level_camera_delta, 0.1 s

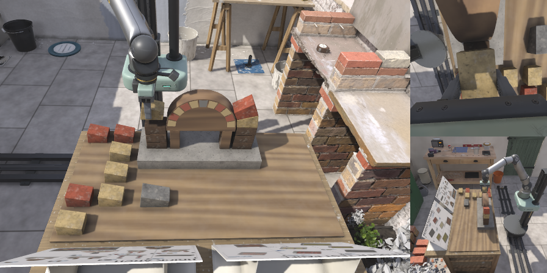R -150 632 761, -1 100 -1, 5 -1 -100, 56. Base. Camera 858, 5 70 71, 100 -7 0

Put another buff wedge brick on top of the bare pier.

R500502500500501500490 B500500500
